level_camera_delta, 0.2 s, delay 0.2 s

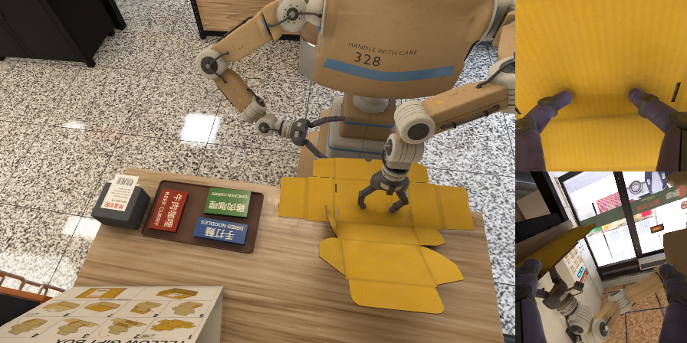R 184 866 616, 95 0 -32, 30 -38 87, 126, tips 0 -75 146, 0 74 147. L 276 862 370, -5 98 -20, 98 1 -19, 62, tips 0 38 146, 0 -40 147. Base. Camera 882, -7 86 50, 100 8 0

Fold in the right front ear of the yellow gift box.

R502458483490505496500t500501500i500500500 L502511502501500501506t500507501i500501500 B500500500
